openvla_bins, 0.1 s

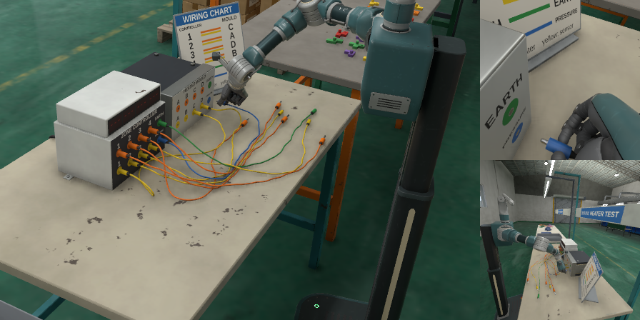R -64 -193 2296, -50 72 47, 42 -27 87, 2, tips 18 34 106, 18 58 108, 7 45 63, -10 43 56, -22 42 51. Base. Camera 1948, 7 -85 -53

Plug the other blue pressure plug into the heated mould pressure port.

124 128 130 130 123 129 0 128 128 128 128 128 128 128 128 128 128 128 128 128 128 128 128 128 128
